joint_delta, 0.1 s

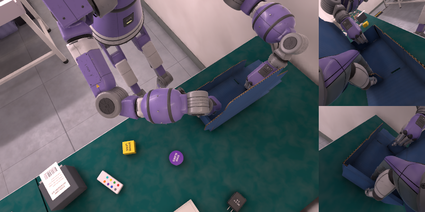R joints 78 16 -56 81 63 -82 -36, 506 9 36, -1 -22 -97, 6 97 -22, 6, tips 16 28 124, 18 55 122, 7 44 66, -10 42 58. L joints 77 40 -44 66 93 -85 -82, 545 235 46, 3 0 -100, 5 100 0, 0, tips 17 -42 123, 17 -54 124, 6 -45 63, -10 -43 56. Torso joints 425. Base. Camera 674 -244 830, -36 16 -92, 61 79 -10

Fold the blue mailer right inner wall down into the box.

R494499496493498505496494t502529489i501484493m500500499r500500500 L501499500497500500498500t505477489i504522489m500501501r500500500
